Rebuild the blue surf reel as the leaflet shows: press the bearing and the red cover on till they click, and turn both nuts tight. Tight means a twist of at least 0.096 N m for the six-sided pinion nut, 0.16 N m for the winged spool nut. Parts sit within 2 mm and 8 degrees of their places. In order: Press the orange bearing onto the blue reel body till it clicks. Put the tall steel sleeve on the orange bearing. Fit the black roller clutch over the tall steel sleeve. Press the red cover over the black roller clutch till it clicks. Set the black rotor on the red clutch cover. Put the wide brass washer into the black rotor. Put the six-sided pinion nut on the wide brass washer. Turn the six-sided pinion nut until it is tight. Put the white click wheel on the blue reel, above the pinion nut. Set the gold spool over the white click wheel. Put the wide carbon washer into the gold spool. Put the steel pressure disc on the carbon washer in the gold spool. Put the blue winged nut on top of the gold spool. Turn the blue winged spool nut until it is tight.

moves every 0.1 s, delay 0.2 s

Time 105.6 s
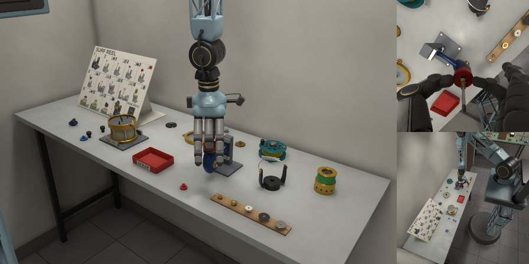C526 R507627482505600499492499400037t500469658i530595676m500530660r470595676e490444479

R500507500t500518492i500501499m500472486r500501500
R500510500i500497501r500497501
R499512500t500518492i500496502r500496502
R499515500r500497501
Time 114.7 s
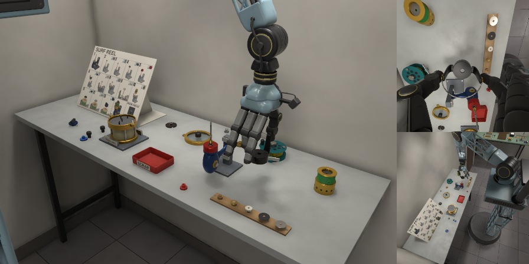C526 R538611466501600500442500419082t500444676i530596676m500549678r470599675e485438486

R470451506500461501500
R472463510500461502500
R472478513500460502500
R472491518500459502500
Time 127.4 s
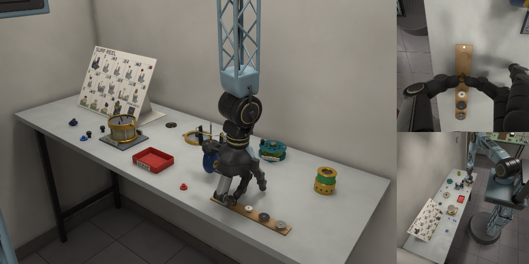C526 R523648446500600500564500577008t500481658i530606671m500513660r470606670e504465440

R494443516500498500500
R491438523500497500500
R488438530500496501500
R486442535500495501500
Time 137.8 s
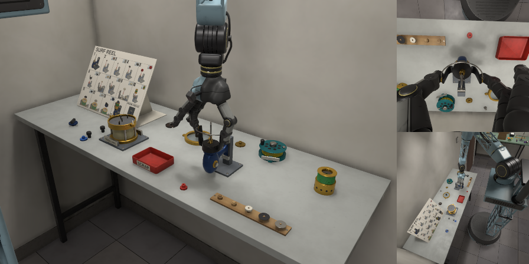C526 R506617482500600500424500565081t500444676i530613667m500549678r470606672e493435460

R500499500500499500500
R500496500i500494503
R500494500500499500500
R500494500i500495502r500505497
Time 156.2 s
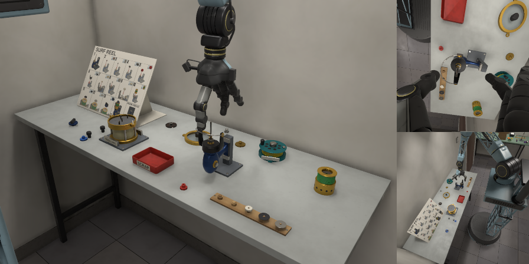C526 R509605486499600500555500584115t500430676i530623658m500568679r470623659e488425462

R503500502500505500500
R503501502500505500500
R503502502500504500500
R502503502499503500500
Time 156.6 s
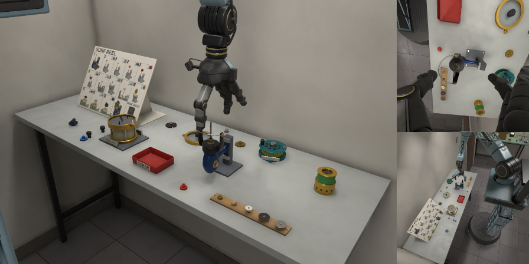C526 R510605487499600500559500580119t500428676i530623658m500570678r470623659e488426462

R502504502499503500500
R502506503
R503509503499501501500
R503510503498500501500
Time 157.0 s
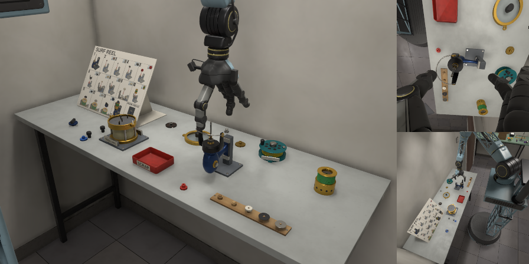C526 R511607488499600499563501578120t500427676i530623658m500570678r470623659e489428464

R502511503498500501500
R502510504499500501500
R502511503499500501500
R502513502499500501500
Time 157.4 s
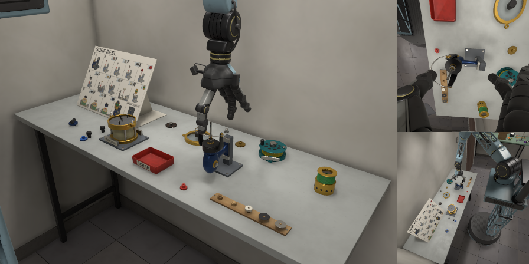C526 R512611489498600497563504577121t500426676i530623658m500570678r470623659e490432466

R502516503t500504501e506516501
R502518503501500500500t500506502e506516501
R501520502502500499500t500509502e505516504
R501522502502500498500t500511503e503515508
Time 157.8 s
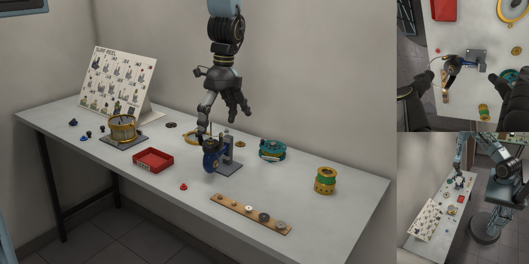C526 R513613490492599491563512577127t500420674i530623658m500570678r470623659e493437465

R501524502t500514503e503515507
R501524502505500495500t500517504
R501521500505500495500t500512503
R501509501t500501501
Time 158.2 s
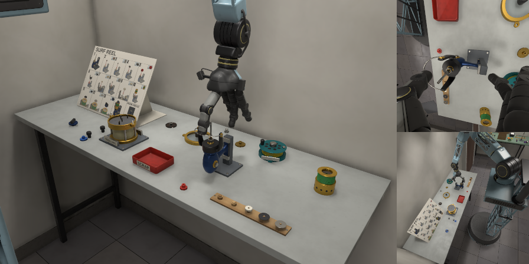C526 R514618491490599488562516577122t500425675i530623658m500570678r470623659e494444467

R500506501t500496500
R500507500t500496499
R501506500
hold
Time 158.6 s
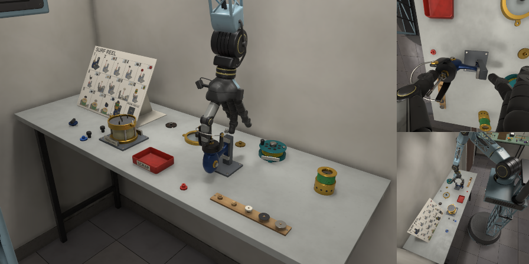C526 R514623492493599491563511577119t500428677i530623658m500570678r470623659e495446469

hold
R499501500
Rt500499500
hold
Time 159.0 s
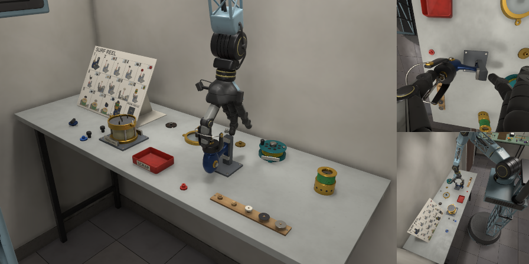C526 R514624492493599491563511577120t500428676i530623658m500570678r470623659e495446469

hold
R500497502
R500493504
R500493508
R500497510
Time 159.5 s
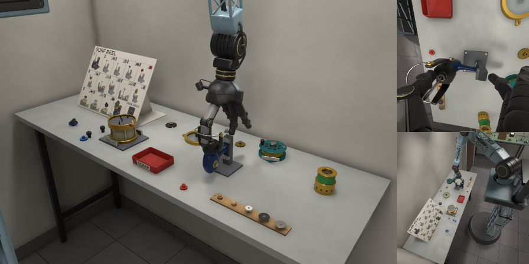C526 R514623492493599491563511577120t500427676i530623658m500570678r470623659e494445469

R500499512
R500500512t500501500
R503500512
R505500510t500502500
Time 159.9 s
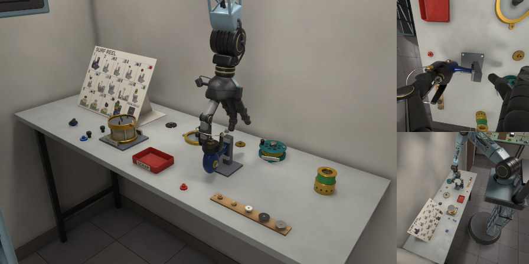C526 R514622497493599491563511577121t500426676i530623658m500570678r470623659e493445471

R508500509t500503500
R510501508
R515501504t500504501
R518501497t500504501
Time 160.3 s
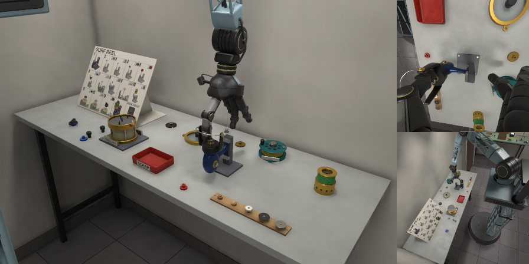C526 R517622501493599491563511577121t500426675i530623658m500570678r470623659e494447472

R516501488
R511501482
R502500483t500498500
R496500484t500495500
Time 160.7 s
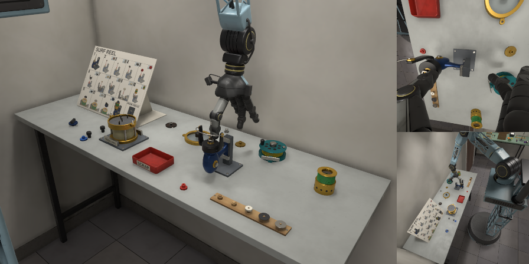C526 R523622497493599491563511577113t500434677i530623658m500570678r470623659e495448468

R492501486t500492499
R489501488t500489498
R486501493t500488498
R485501498t500489498
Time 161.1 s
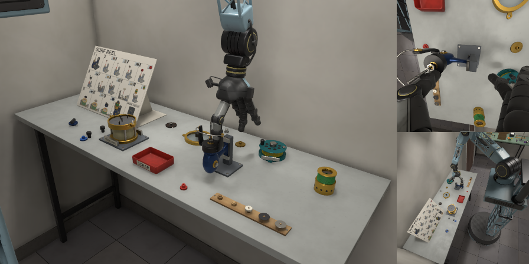C526 R521622492493599491562511578117t500431676i530623658m500570678r470623659e496447466

R486501503
R489500505
R491500506t500499500
R493500508t500502500
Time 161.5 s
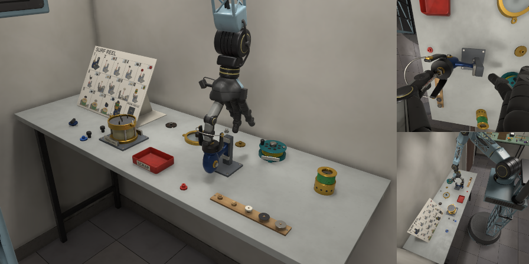C526 R516622493493599492562511577125t500422675i530623658m500570678r470623659e494445469

R495500511
R498500512t500504501
R502500511t500504501
R505500510e502504498
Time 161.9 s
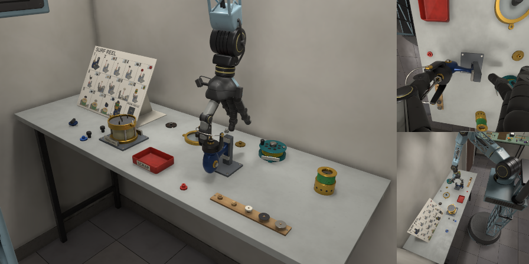C526 R514622497493599491563511577124t500423675i530623658m500570678r470623659e493445472

R508500509t500503501e503505496
R510501508t500504501e503506496
R515501503t500505501e504507494
R518501496e505506490
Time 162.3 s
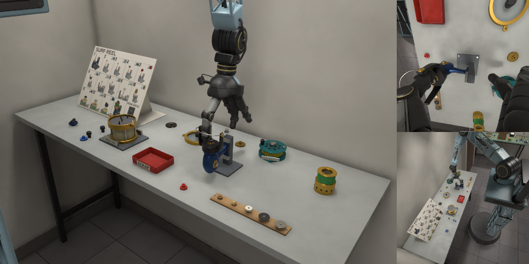C526 R517622501493599491563511577122t500425676i530623658m500570678r470623659e494447472

R518500488t500504501
R514500481t500502500
R503500483
R495500485t500497499
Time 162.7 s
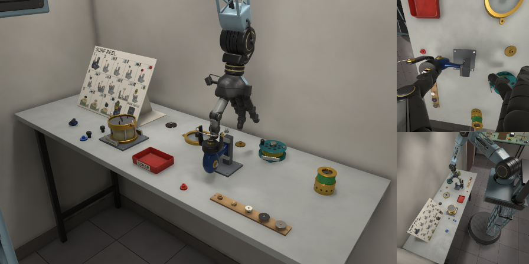C526 R523622497493599491563511577114t500433677i530623658m500570678r470623659e496449468

R491500487t500494499
R489501490t500491499
R486501494t500489499
R485501498t500490499
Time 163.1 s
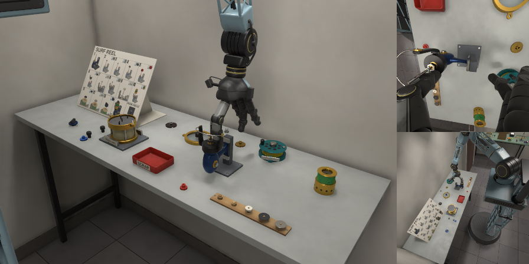C526 R521622492493599491562511578115t500432676i530623658m500570678r470623659e496447465

R486500503t500493499
R488500505
R491500507
R493500509t500501500
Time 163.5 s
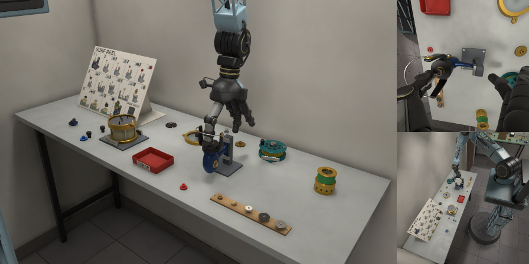C526 R516622493493599492562511577124t500423675i530623658m500570678r470623659e495445468

R495500511t500502500
R498500512t500503501
R502500511
R505500510t500503501
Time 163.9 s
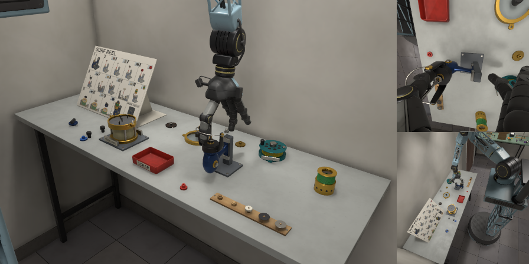C526 R514622497493599491563511577123t500424675i530623658m500570678r470623659e493445472

R508500509
R510501508t500504501
R514501503t500505501
R518501497t500505501
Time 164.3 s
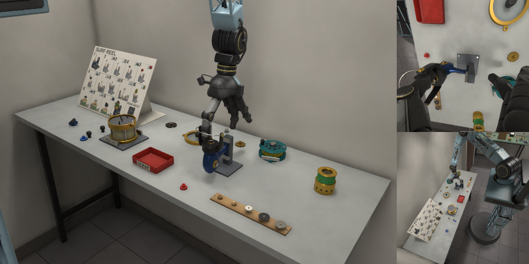C526 R517622501493599491563511577123t500424676i530623658m500570678r470623659e494447472

R518500489t500505500
R513501482
R503500482t500499500
R495500484t500496500
